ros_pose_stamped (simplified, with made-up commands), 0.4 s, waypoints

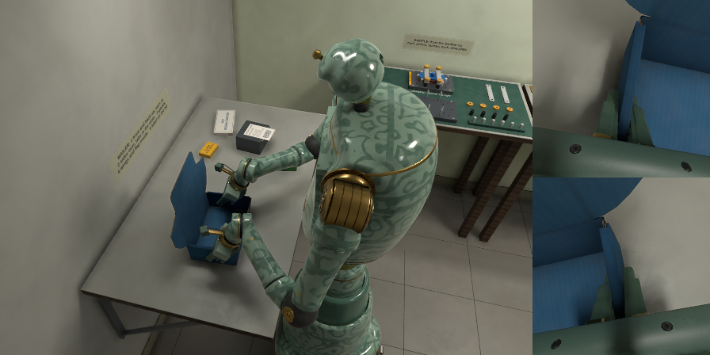R 452 -94 34, 53 3 -85, 6 -100 0, 8. L 416 139 35, 53 3 -85, 4 -100 0, 9. Base. Camera 85 824 1145, 15 -69 -71, -98 -22 1
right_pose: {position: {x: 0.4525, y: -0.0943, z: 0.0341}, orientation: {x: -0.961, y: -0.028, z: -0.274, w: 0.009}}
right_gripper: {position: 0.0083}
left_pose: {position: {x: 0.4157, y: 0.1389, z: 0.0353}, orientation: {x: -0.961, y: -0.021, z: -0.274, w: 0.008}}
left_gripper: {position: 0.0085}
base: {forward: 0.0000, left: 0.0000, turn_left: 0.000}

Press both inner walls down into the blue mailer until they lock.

right_pose: {position: {x: 0.4538, y: -0.0963, z: 0.0333}, orientation: {x: -0.962, y: -0.024, z: -0.273, w: 0.008}}
right_gripper: {position: 0.0183}
left_pose: {position: {x: 0.4160, y: 0.1392, z: 0.0346}, orientation: {x: -0.962, y: -0.019, z: -0.273, w: 0.007}}
left_gripper: {position: 0.0002}
